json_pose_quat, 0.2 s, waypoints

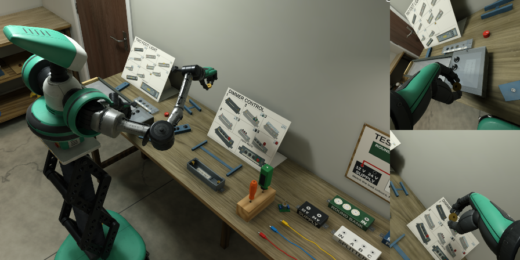R 594 -281 1289, 35 -3 -94, 88 34 32, 18, tips 15 29 125, 24 61 125, 6 63 125, -10 43 56, -22 42 51. L 376 146 952, 1 0 -100, -79 -62 0, 20, tips 15 -29 125, 24 -64 126, 6 -64 126, -10 -40 66, -22 -39 60. Base. Camera -494 -1367 2232, 53 57 -62, 74 -67 2
{"right": {"position": [0.594, -0.281, 1.289], "rotation": [0.152, 0.565, 0.806, 0.089], "gripper": 0.018, "thumb": [0.015, 0.029, 0.125], "index": [0.024, 0.061, 0.125], "middle": [0.006, 0.063, 0.125], "ring": [-0.010, 0.043, 0.056], "little": [-0.022, 0.042, 0.051]}, "left": {"position": [0.376, 0.146, 0.952], "rotation": [0.001, -0.900, 0.436, -0.003], "gripper": 0.020, "thumb": [0.015, -0.029, 0.125], "index": [0.024, -0.064, 0.126], "middle": [0.006, -0.064, 0.126], "ring": [-0.010, -0.040, 0.066], "little": [-0.022, -0.039, 0.060]}, "base": [0.000, 0.000, 0.000]}

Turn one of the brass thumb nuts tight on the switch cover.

{"right": {"position": [0.594, -0.280, 1.289], "gripper": 0.003, "thumb": [0.015, 0.037, 0.123], "index": [0.023, 0.058, 0.124], "middle": [0.006, 0.059, 0.124], "ring": [-0.011, 0.042, 0.057]}, "left": {"rotation": [0.000, -0.840, 0.542, -0.003], "gripper": 0.003, "thumb": [0.016, -0.041, 0.122], "index": [0.023, -0.057, 0.124], "middle": [0.006, -0.060, 0.124], "ring": [-0.010, -0.040, 0.064], "little": [-0.021, -0.039, 0.058]}}
